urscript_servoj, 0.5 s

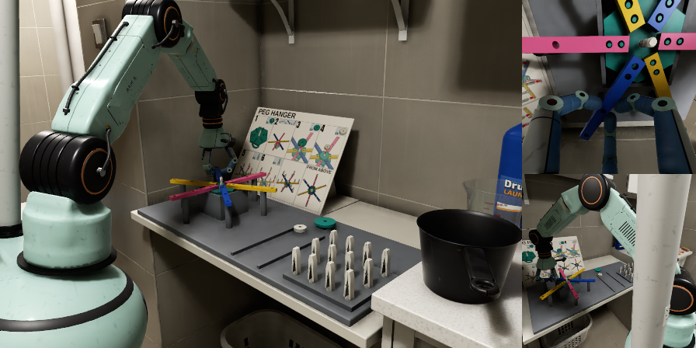R joints -29 35 85 -6 53 -115, 483 269 100, 1 -1 -100, -84 54 -1, 17, tips 0 -19 133, 12 9 131, -12 9 131. Torso joints 257. Base. Camera -288 -783 479, 65 71 -28, 73 -68 -2
servoj([-0.5013, 0.6079, 1.4800, -0.1074, 0.9200, -2.0094])
rq_move(224)
set_thumb([0.000, -0.019, 0.133])
set_index([0.012, 0.009, 0.131])
set_middle([-0.012, 0.009, 0.131])
set_torso([0.257])
set_base([0.000, 0.000, 0.0000])

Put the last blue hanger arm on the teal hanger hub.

servoj([-0.5000, 0.6232, 1.4847, -0.1090, 0.8995, -2.0082])
rq_move(251)
set_thumb([0.000, -0.016, 0.130])
set_index([0.011, 0.006, 0.130])
set_middle([-0.010, 0.006, 0.130])
